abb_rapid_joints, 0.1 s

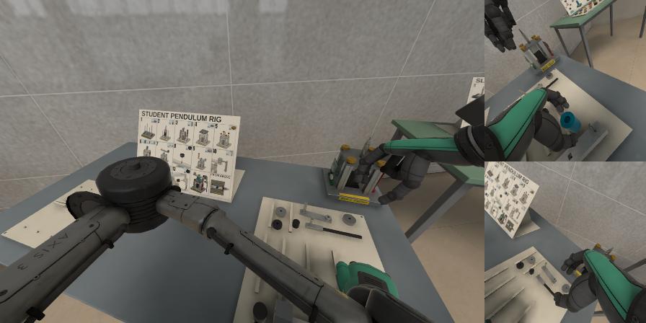R joints 82 83 -48 128 90 -69 40, 469 -225 972, -7 26 -96, 98 18 -2, 45, tips 15 18 124, 23 77 125, 6 77 125, -10 40 66, -21 39 60. L joints 98 1 -96 120 44 -84 101, 304 -191 822, -8 -15 -98, -90 43 1, 52, tips 15 -13 124, 24 -80 125, 6 -80 125, -10 -40 66, -21 -39 60. Torso joints 154. Base. Head 6 21. Camera 202 10 1210, 82 10 -57, 10 -99 -3
T_ROB_R: MoveAbsJ [81.5,83.3,-48.3,127.6,90.3,-69.2,40.4], vmax, fine, tool0;
T_ROB_R: g_MoveTo 44.7;
T_ROB_R: Set_thumb [14.9,17.5,124.0];
T_ROB_R: Set_index [23.3,77.4,125.3];
T_ROB_R: Set_middle [5.9,77.1,125.3];
T_ROB_R: Set_ring [-9.8,40.1,66.4];
T_ROB_R: Set_little [-20.7,39.1,59.6];
T_ROB_L: MoveAbsJ [97.6,0.8,-95.6,120.3,43.9,-83.5,100.7], vmax, fine, tool0;
T_ROB_L: g_MoveTo 52.1;
T_ROB_L: Set_thumb [14.8,-13.0,124.4];
T_ROB_L: Set_index [23.8,-80.1,125.4];
T_ROB_L: Set_middle [6.3,-80.1,125.3];
T_ROB_L: Set_ring [-9.6,-39.9,65.9];
T_ROB_L: Set_little [-20.7,-38.9,59.6];
Set_torso [154.3];
Set_base [0.0,0.0,0.0];
Set_head [6.1,20.7];

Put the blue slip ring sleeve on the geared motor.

T_ROB_R: MoveAbsJ [81.6,83.3,-48.3,127.6,90.3,-69.2,40.4], vmax, fine, tool0;
T_ROB_R: g_MoveTo 45.1;
T_ROB_R: Set_thumb [15.0,16.8,124.0];
T_ROB_R: Set_index [23.3,77.0,125.0];
T_ROB_R: Set_middle [6.0,76.4,124.9];
T_ROB_R: Set_ring [-9.9,40.2,66.8];
T_ROB_R: Set_little [-20.8,39.0,59.2];
T_ROB_L: MoveAbsJ [97.1,0.7,-97.8,120.0,42.1,-82.2,101.9], vmax, fine, tool0;
T_ROB_L: g_MoveTo 52.5;
T_ROB_L: Set_thumb [14.8,-12.5,124.4];
T_ROB_L: Set_index [23.8,-80.3,125.4];
T_ROB_L: Set_middle [6.4,-79.8,125.3];
T_ROB_L: Set_little [-21.2,-39.1,59.1];
Set_base [-0.1,-0.1,0.0];
